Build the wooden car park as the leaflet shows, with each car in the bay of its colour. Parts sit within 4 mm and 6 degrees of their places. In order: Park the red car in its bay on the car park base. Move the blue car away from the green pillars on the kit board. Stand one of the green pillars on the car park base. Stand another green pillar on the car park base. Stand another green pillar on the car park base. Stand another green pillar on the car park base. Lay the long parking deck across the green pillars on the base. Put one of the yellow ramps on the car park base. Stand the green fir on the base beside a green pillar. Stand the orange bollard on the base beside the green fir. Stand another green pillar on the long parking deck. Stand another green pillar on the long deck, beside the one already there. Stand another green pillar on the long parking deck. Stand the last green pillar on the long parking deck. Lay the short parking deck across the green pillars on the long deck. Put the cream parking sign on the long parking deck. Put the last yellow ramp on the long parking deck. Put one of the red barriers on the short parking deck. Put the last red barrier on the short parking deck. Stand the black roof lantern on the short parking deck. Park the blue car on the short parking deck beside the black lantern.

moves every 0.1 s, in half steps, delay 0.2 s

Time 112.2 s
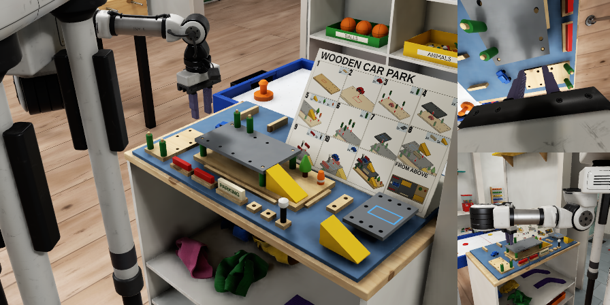C529 R478656586500600500427500431034e388590587

R409526479e412500458
R421532481
R450532490
R477534495
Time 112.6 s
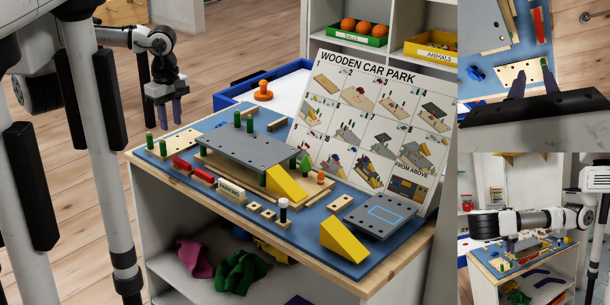C529 R455661581500600500427500431034e368592579

R494522499
hold
hold
R500500500
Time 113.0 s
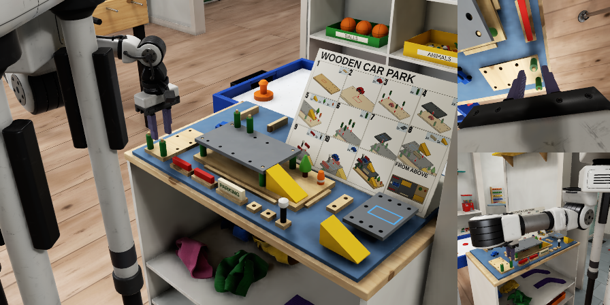C529 R451667580500600499427500431034e361594575

R500502500
R500512500
R500522500
R500536500
R500546500
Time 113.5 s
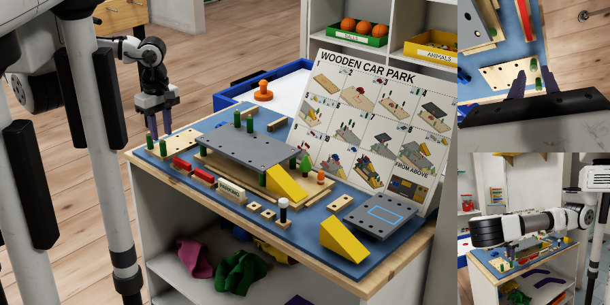C529 R450668580500600499427499431034e361595575

R500542500
R500532500
R500516500
hold
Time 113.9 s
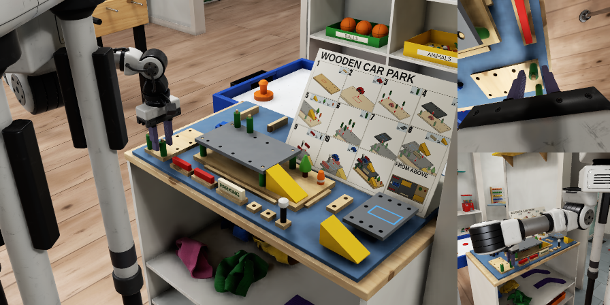C529 R450675579500600499427499431034e362600576

hold
R500500500500500500466
hold
hold
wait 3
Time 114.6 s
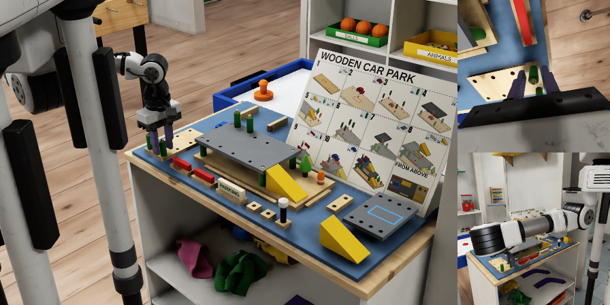C529 R450678579500600499427499431033e362601576

R500498500
R500484500
R500468500
R502444500e500462502
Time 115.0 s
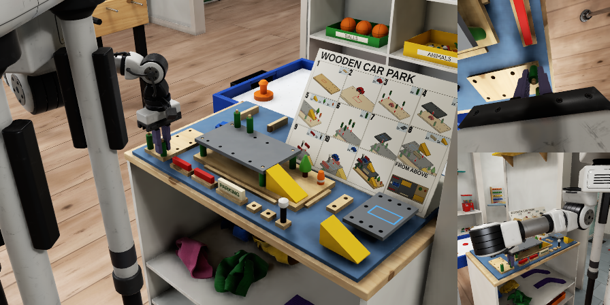C529 R450678579500600499427499431017e362601576

R511430495
R536436484
R563454474
R586468465
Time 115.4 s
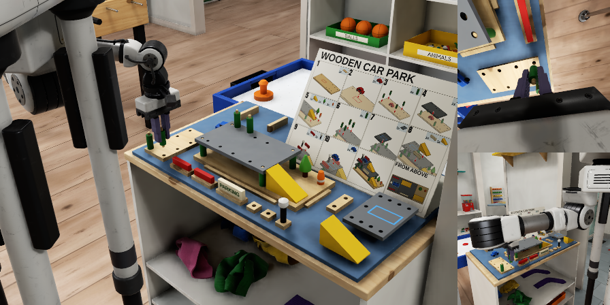C529 R451667579500600500427500431017e362595576

R596476462
R600478460e610492539
R600478460e611490533
R592484463e603492522
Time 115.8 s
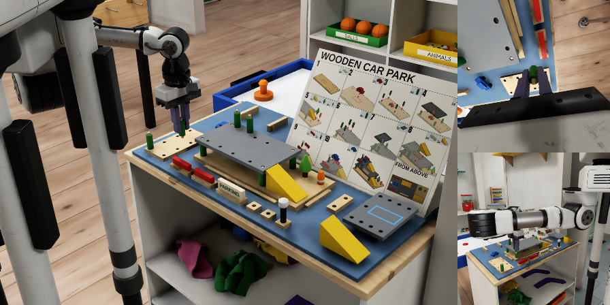C529 R468660573499600499427499431017e379593584

R579496466e589502515
R550514478e553512508
R525524491e529512503
R506522497
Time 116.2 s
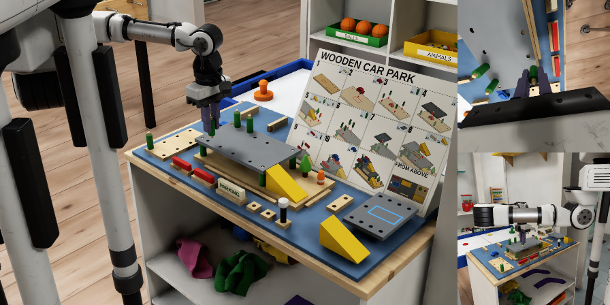C529 R487657565499600500427499431017e400592590

hold
R500500500
hold
hold
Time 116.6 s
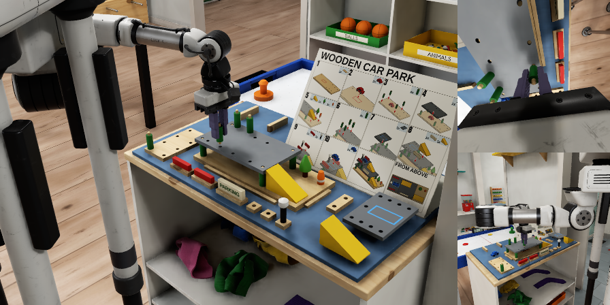C529 R490660564500600500427499431017e404593590

R500504500
R500508500
R500510500
R500510500
R500510500
